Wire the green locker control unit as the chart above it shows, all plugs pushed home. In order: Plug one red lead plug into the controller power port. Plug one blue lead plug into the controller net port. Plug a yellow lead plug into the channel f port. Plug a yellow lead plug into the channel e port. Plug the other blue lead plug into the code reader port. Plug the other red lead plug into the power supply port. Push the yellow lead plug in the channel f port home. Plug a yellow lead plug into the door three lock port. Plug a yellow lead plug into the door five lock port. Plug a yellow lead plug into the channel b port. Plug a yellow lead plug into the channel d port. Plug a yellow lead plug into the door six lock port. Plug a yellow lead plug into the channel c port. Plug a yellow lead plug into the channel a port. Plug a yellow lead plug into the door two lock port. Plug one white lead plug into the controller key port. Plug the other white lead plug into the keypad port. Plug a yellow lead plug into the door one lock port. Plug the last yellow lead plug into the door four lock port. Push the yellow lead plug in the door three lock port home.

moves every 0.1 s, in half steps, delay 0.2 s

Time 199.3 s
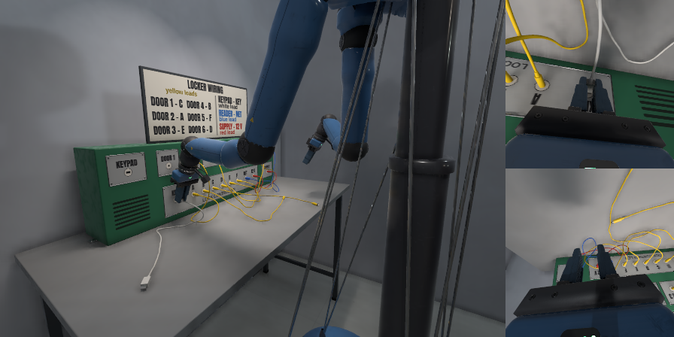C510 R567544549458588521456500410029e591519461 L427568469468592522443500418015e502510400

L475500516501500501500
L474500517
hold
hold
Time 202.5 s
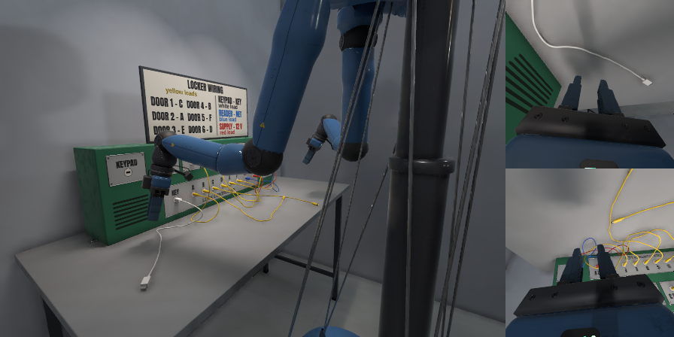C510 R567544549458588521456500410029e591519461 L422565414477596485554500416033e506515385

L523512408493434502500
L528512408492434503500
L530514412489434504500
L531518423489440504500
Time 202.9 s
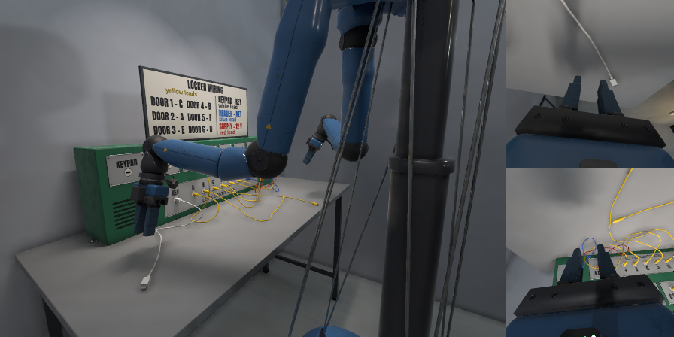C510 R567544549458588521456500410029e591519461 L426568392488595472589498454033e508516381

L530522436490450505500
L521526455493466505500
L511528475496480502500
L506518490497490500500
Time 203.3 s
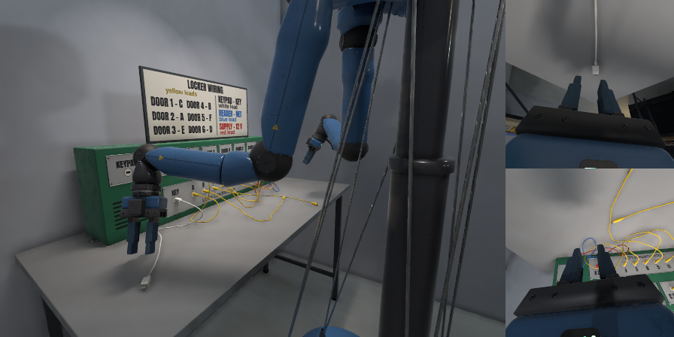C510 R567544549458588521456500410029e591519461 L433572375500593462600499498033e511517378

L503506497
hold
L500500500
hold
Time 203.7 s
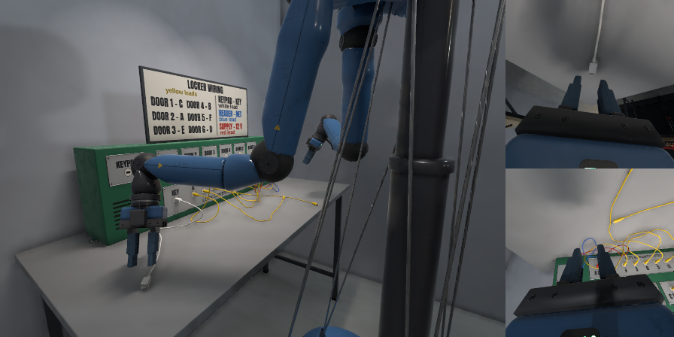C510 R567544549458588521456500410029e591519461 L435576371503592461600500508033e511517377

hold
L500516503500496500500
L500534506500494500500
L502540507500494500500
L502538507501492501500
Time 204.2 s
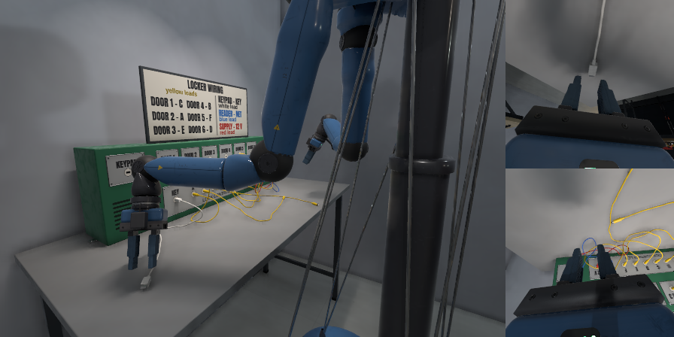C510 R567544549458588521456500410029e591519461 L435579372504592461599500510033e510517377

L503532505
L503524503501496499500
L501512501
hold
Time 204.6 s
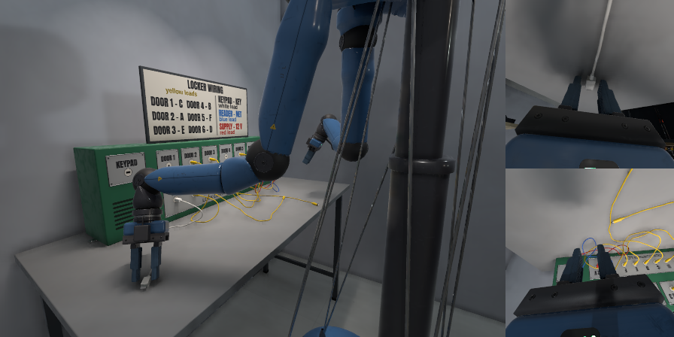C510 R567544549458588521456500410029e591519461 L435587373506592461599500515033e508516378

hold
L500502500500500500467
hold
hold
hold
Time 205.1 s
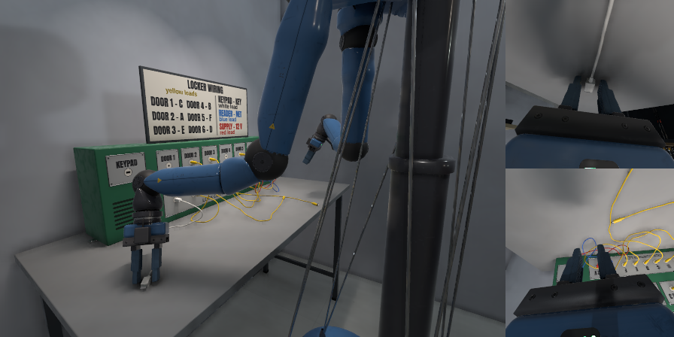C510 R567544549458588521456500410029e591519461 L435587373506592461599500516033e508516378

hold
hold
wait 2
L494472500501502501500
L489440501500502503500
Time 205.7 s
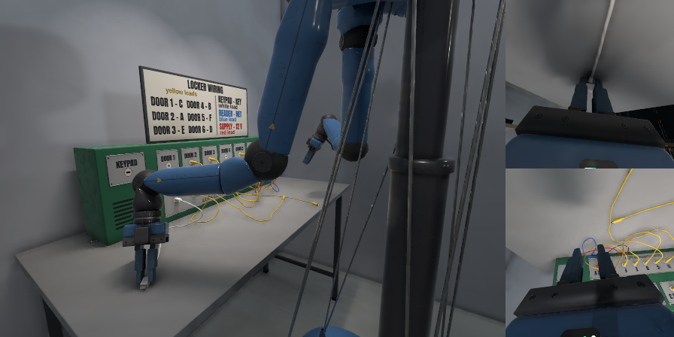C510 R567544549458588521456500410029e591519461 L435587373506592461599500516015e508516378

L490408499499502504500
L495388503502506504500
L490392518506526500500
L482408535510548495500
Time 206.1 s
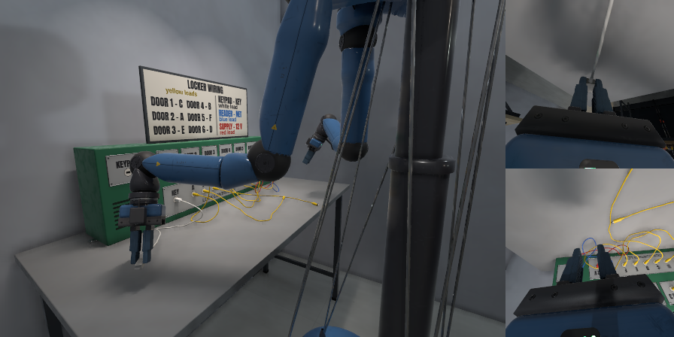C510 R567544549458588521456500410029e591519461 L433569374502593462599503512015e510517378

L474434544512560492500
L470460549512566492500
L469474553511568494500
L469478553510570495500
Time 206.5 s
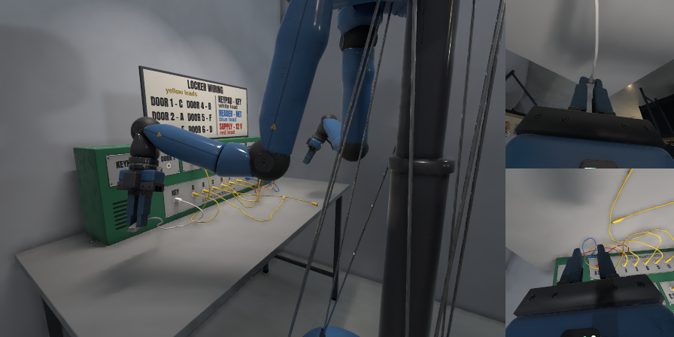C510 R568544549458588521456500410029e591519461 L429554381493595470597500477015e509516378

L471478551508570497500
L474478554507568498500
L474478557507568501500
L474476557506570502500
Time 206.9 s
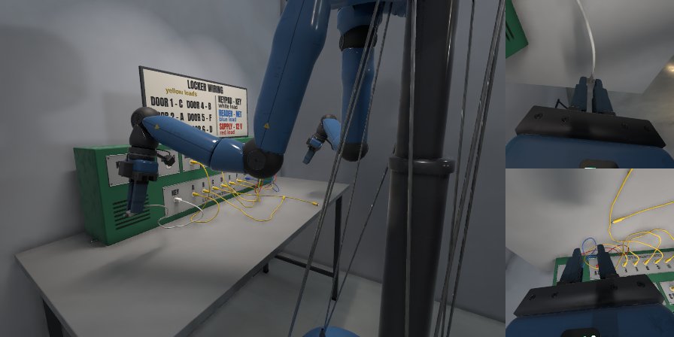C510 R567544549458588521456500410029e591519461 L422549394483597485567500426015e505515381

L475474555504570504500
L475474558503568505500
L477472559503568508500
L478470558502568510500
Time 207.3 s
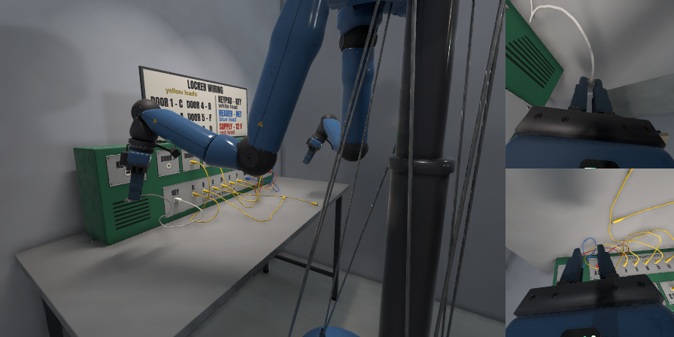C510 R567544549458588521456500410029e591519461 L416544407476597499520504402015e501514383

L477468562501568514500
L476468564500568516500
L475468561500562516500
L474472557499552513500
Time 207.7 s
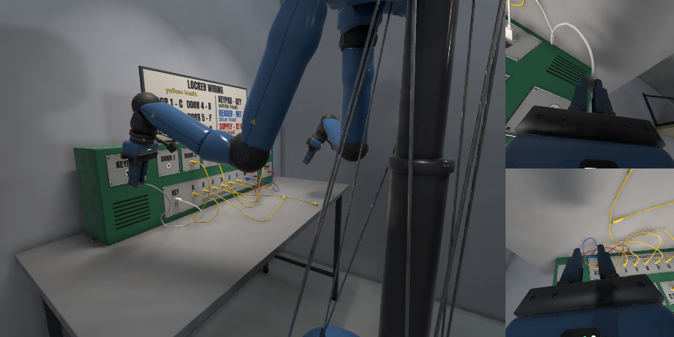C510 R567544549458588521456500410029e591519461 L410537421470594514467504406015e497512386

L469482547501534508500
L471490533500516506500
L480496517
hold
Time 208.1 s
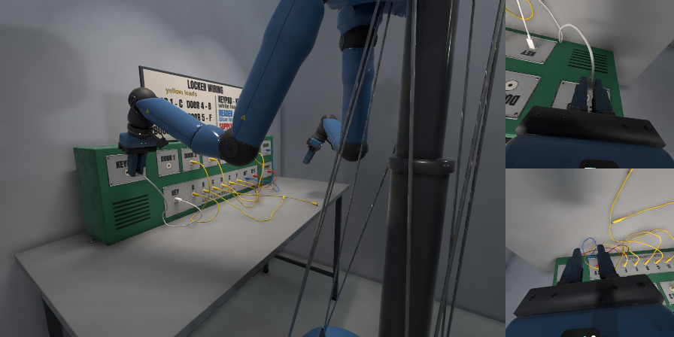C510 R567544549458588521456500410029e591519461 L405533431469592522443500418015e492509389

L500500500
hold
hold
hold
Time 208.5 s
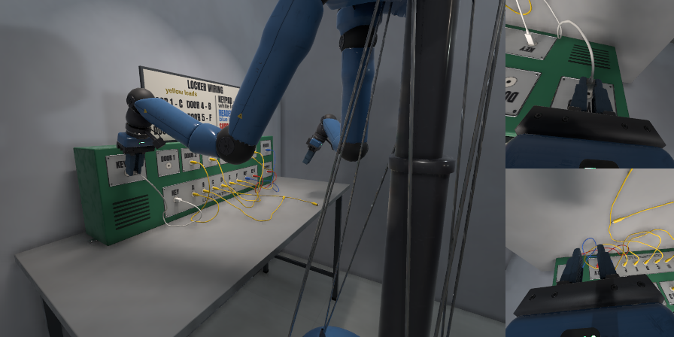C510 R567544549458588521456500410029e591519461 L403532432468592522443500418015e490508390

L497500503
L495498506
L493498505
L493498505500502500500
L492498506
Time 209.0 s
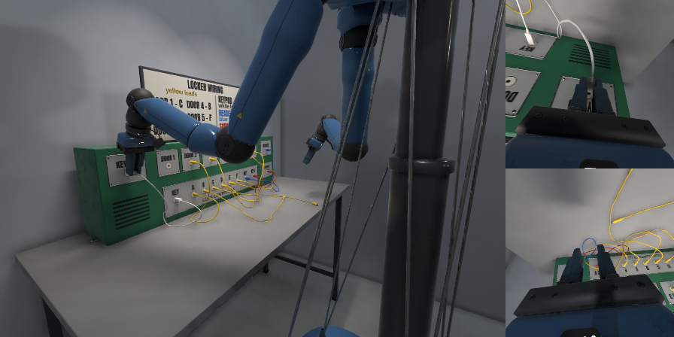C510 R567544549458588521456500410029e591519461 L402533433468592522443500418015e490508390

L488498508
L485498511
L481498512
L478500515
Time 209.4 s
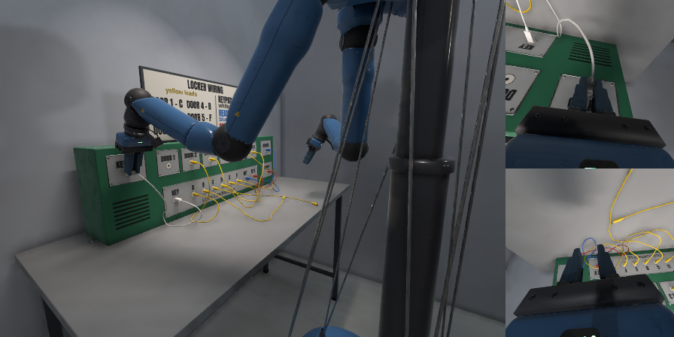C510 R567544549458588521456500410029e591519461 L401532434469592522442500418015e488507391

L474500517
L480498514
L481500512
L490500505
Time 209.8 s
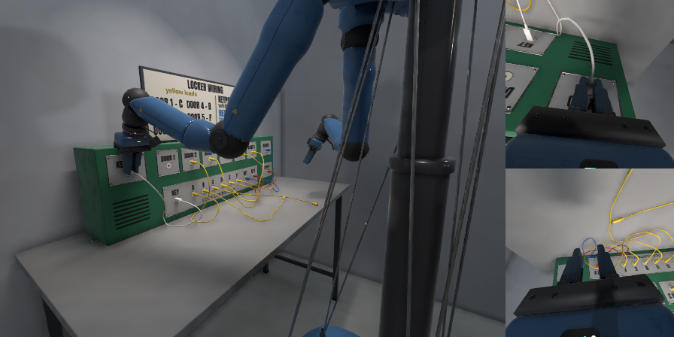C510 R568544548457588521456500410029e591519461 L400532435470593521442500418015e485505392

L501500499
L504500498
L503498500
L501498501500500500500
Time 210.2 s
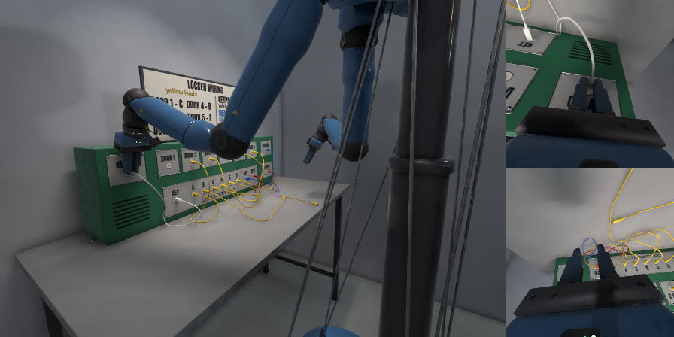C510 R567544549458588521455500410029e591519461 L400533435468592522442500418015e487507391

hold
L501498501500500500515
hold
hold
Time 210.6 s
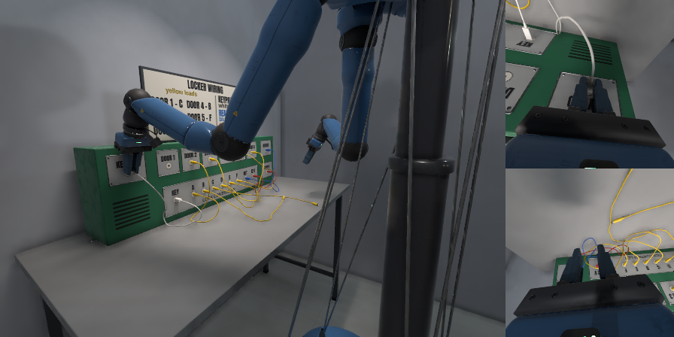C510 R567544549458588521456500410029e591519461 L400533435468592522442500418015e487506392

hold
hold
hold
hold
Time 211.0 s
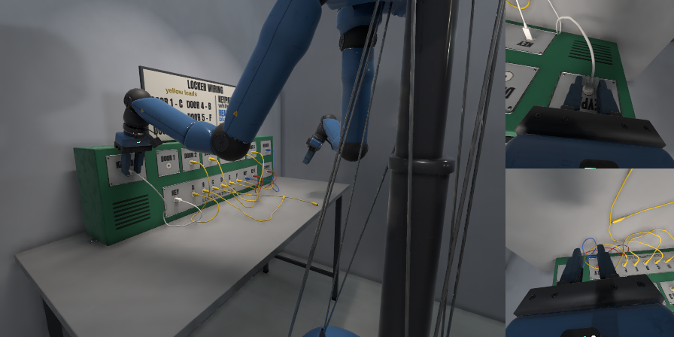C510 R567544549458588521456500410029e591519461 L400532435468592522442500418030e487506392

hold
hold
L509472492
L521448492500504500500
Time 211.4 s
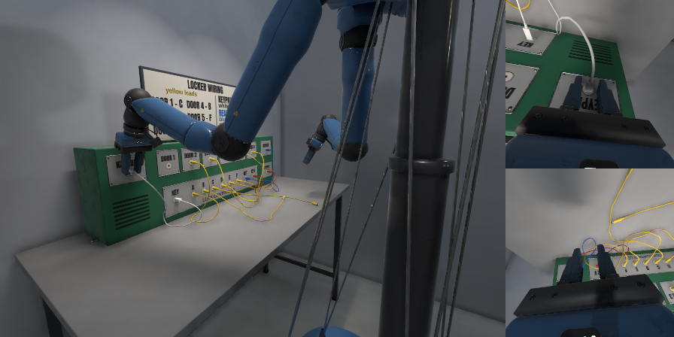C510 R567544549458588521456500410029e591519461 L400532435468592522442500418030e487506392

L545454516494524500500
L571476544487544499500
L583500563484558500500
L585520573484566500500
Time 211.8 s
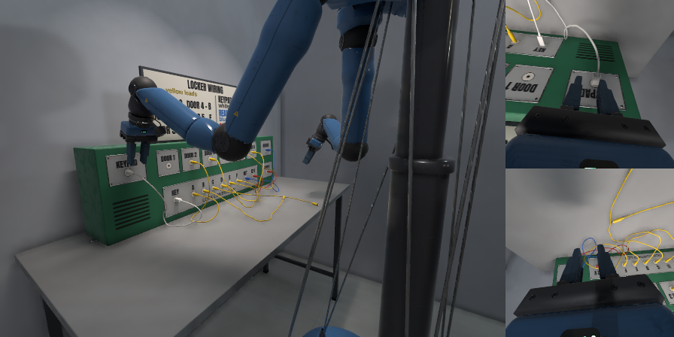C510 R567544549458588521456500410029e591519461 L407524437471593523433497426030e488507392

L588532573484570500500
L590532567487570499500
L591530560489570501500
L593530555489570501500
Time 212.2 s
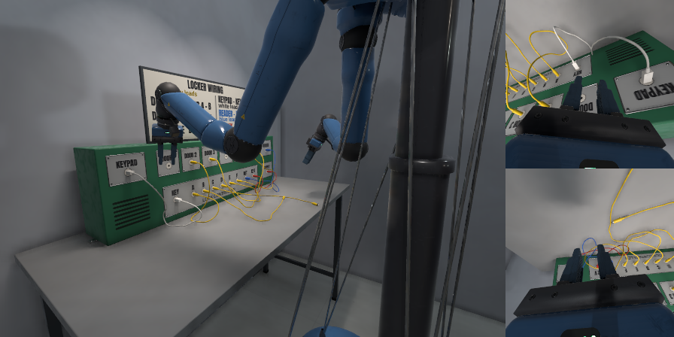C510 R567545549458588521456500410029e591519461 L426528452482596524405490469030e494508397

L592530552489570501500
L591532548490568499500
L589532544489570498500
L586530539489570498500
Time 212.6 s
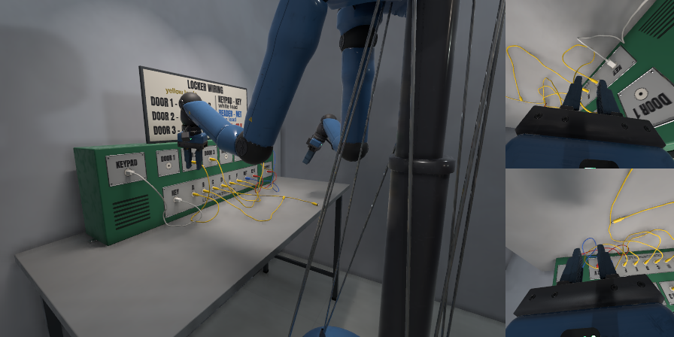C510 R567544549458588521456500410029e591519461 L449536466496598520405490529030e503511401

L586532536491570498500
L586532533493570496500
L584532529493570493500
L584532526493570493500
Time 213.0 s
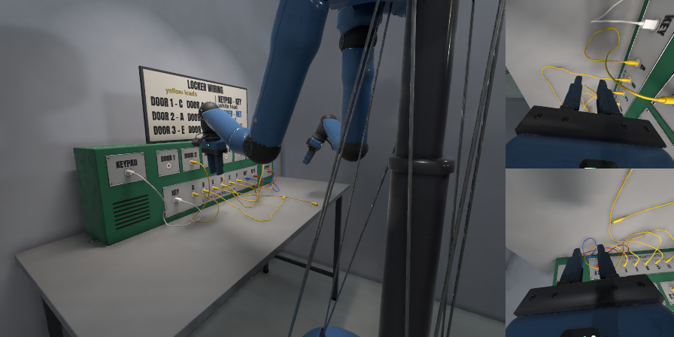C510 R567544549458588521456500410029e591519461 L469544474506599512434495575030e508511404

L584532523494570495500
L585532519493568493500
L583532515494568492500
L581532511494570489500
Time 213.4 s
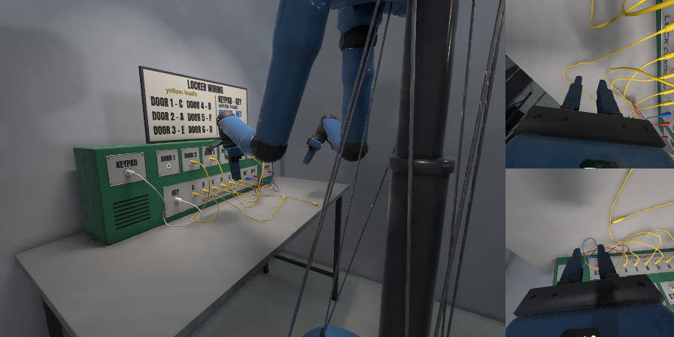C510 R567544549458588521456500410029e591519461 L487551479514599500482503598030e512510409

L583530506494570489500
L582530504495568488500
L582530498495568485500
L579528495493568483500
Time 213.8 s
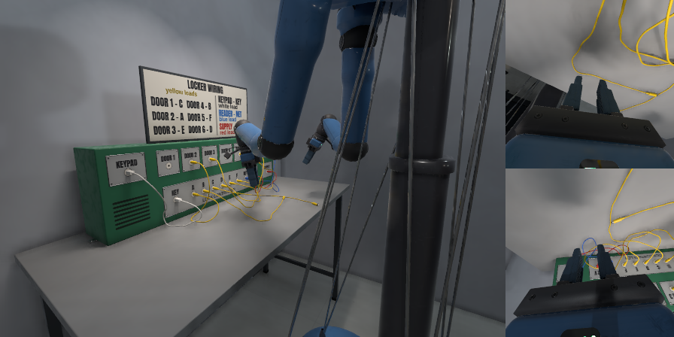C510 R567544549458588521456500410029e591519461 L504557481518598488529507596030e516509412

L576524493493564483500
L570522490495560485500
L557518489496550486500
L545514489496538489500
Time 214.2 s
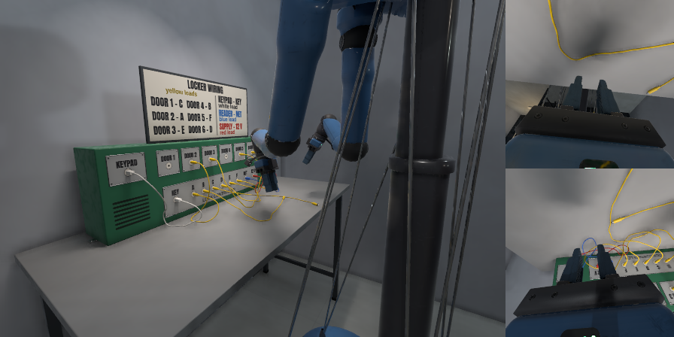C510 R567544549458588521456500410029e591519461 L521563480520594473572505569030e521508416

L525508493498520493500
L507502498500506497500
hold
hold
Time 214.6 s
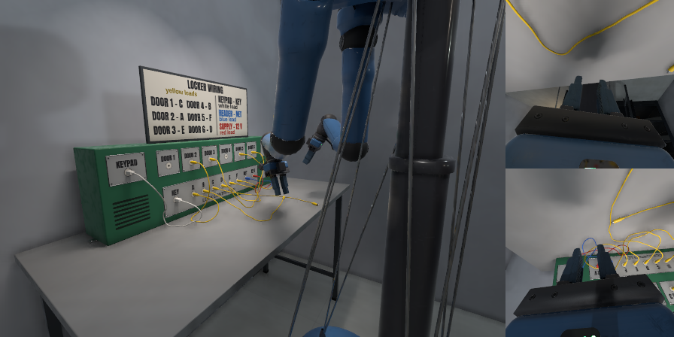C510 R567544549458588521456500410029e591519461 L529566478519592466587500549030e525507418

hold
B499496500
B496490500
B494482500
R506502502500500500500 B492476500
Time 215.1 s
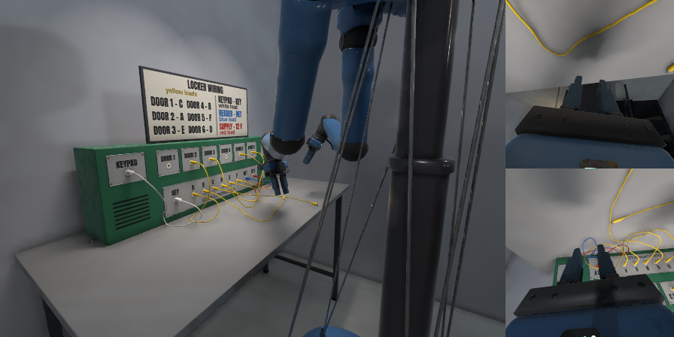C510 R568544549458588521456500410029e591519461 L529566478519592466587500549030e525507419

B490470500
B487465500
B486461500
R501498501 B486460500
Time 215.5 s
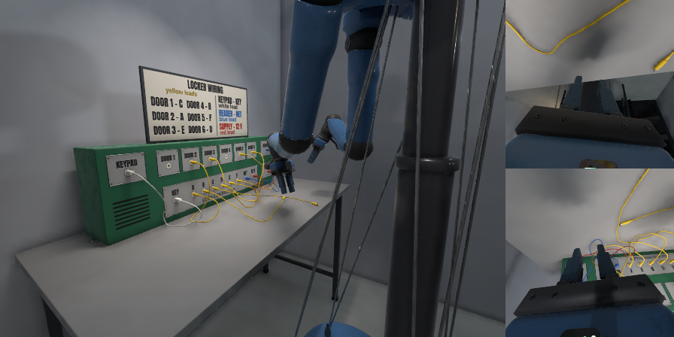C510 R578545557458588521455500410029e604519470 L539566486519592466587500550030e538507428

B487460500
B487460499
B487462499
B488466500
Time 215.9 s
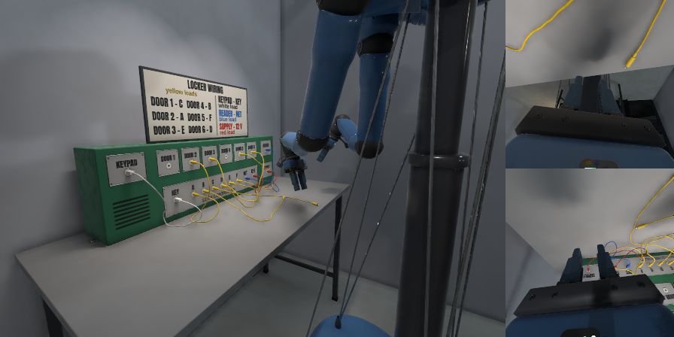C510 R594544568458588521456500410029e619519481 L555566497519592466587500550030e553507439

B490471500
B492476500
B494482500
B496490500
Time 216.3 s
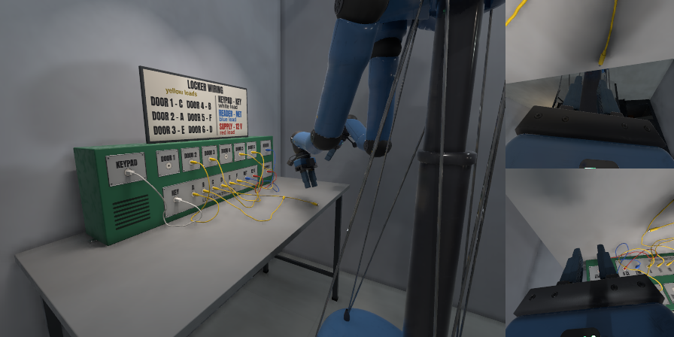C510 R605545577458588521455500410029e628519488 L566566506519592466587501549030e562507446

hold
hold
L497520497
L499540499
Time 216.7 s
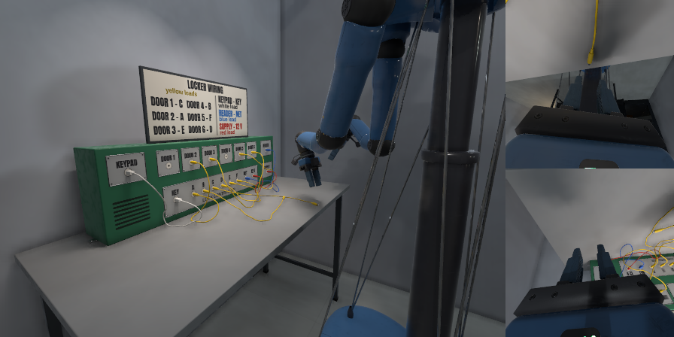C510 R610545580458588521455500410029e633519491 L571566509519592466587501549030e567507449

L500544500
L500536500
L500522500501500499500
hold
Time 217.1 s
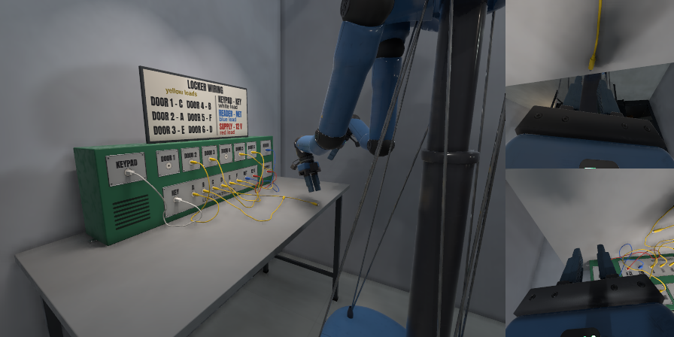C510 R609544579458588521455500410029e633519491 L570573508519592466587500549030e566506450

hold
L500500497
hold
hold
